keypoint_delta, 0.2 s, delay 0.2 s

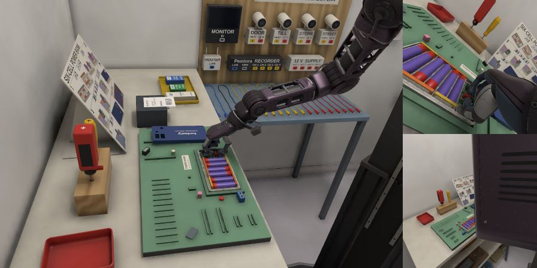R 81 568 753, -4 100 -2, -99 -5 -10, 5, tips 15 26 90, 16 51 92, 6 37 55, -8 35 49, -18 34 44. Base. Camera 603, 4 55 83, 100 -7 0

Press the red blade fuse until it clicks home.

R500493500495500500506500501t500507501i499493500m499499508r500499507l500498506 B500500500
